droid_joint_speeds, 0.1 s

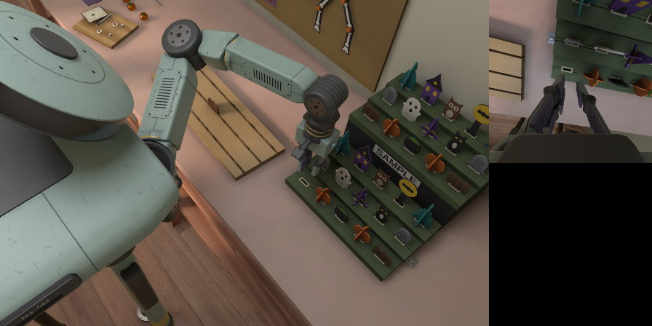R joints -44 106 74 121 68 95 91, 591 -135 916, 0 0 -100, 15 -99 0, 20. Torso joints 590. Base. Camera 73 -475 1800, 37 42 -83, 75 -66 1

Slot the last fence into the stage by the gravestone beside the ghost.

[-0.66, 0.01, -0.10, 0.20, -0.07, -0.03, -0.22, 0.83, -0.004, 0.000, 0.000, 0.00]
